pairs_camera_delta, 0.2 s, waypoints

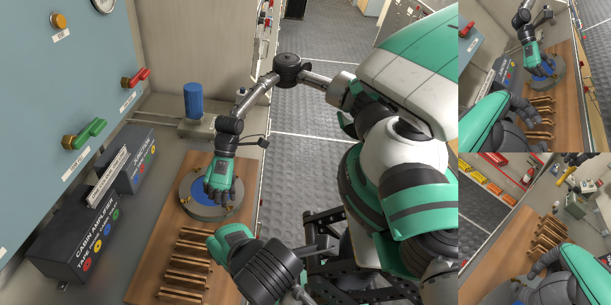R -16 139 798, -4 74 67, -23 65 -73, 6, tips 39 32 123, 21 61 126, 6 43 74, -10 40 66, -21 39 59. L 17 211 514, -4 74 67, 34 64 -69, 25, tips 15 -27 124, 23 -67 126, 6 -68 125, -10 -40 66, -22 -39 59. Base. Camera 722, 4 -74 -68

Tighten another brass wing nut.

R: position x=+0 y=+2 z=+2 rotation rx=+0.0 ry=-0.7 rz=-0.7 grip=-1 thumb thumb_x=+0 thumb_y=+0 thumb_z=+1 index index_x=+0 index_y=+0 index_z=+0 middle middle_x=+0 middle_y=+0 middle_z=+0 ring ring_x=+0 ring_y=+0 ring_z=+0 little little_x=+0 little_y=+0 little_z=+0 | L: position x=+0 y=+0 z=+0 grip=-1 thumb thumb_x=+0 thumb_y=+0 thumb_z=+0 index index_x=+0 index_y=+0 index_z=+0 middle middle_x=+0 middle_y=+0 middle_z=+0 ring ring_x=+0 ring_y=-1 ring_z=-1 little little_x=+0 little_y=+0 little_z=+0 | base forward=+0 left=+0 turn_left=+0.0
